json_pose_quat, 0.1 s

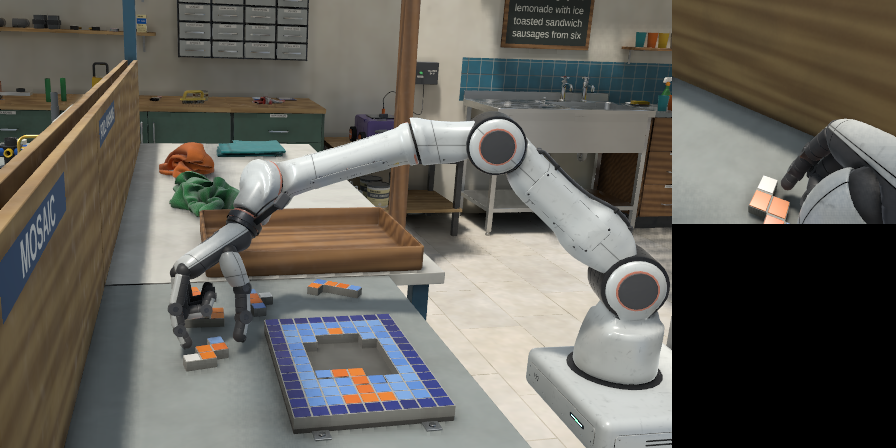R 808 -5 39, -9 43 -90, 97 23 1, 44, tips 21 21 177, 21 111 178, 9 62 105, -14 57 94, -30 56 84. Base. Camera 818 1122 549, -18 -95 -27, -98 18 4
{"arm": {"position": [0.808, -0.005, 0.039], "rotation": [0.173, -0.603, -0.765, -0.145], "gripper": 0.044, "thumb": [0.021, 0.021, 0.177], "index": [0.021, 0.111, 0.178], "middle": [0.009, 0.062, 0.105], "ring": [-0.014, 0.057, 0.094], "little": [-0.030, 0.056, 0.084]}, "base": [0.000, 0.000, 0.000]}

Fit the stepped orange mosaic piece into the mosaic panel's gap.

{"arm": {"position": [0.808, -0.004, 0.024], "rotation": [0.172, -0.604, -0.765, -0.146], "thumb": [0.021, 0.022, 0.177], "ring": [-0.014, 0.057, 0.093], "little": [-0.030, 0.055, 0.084]}}
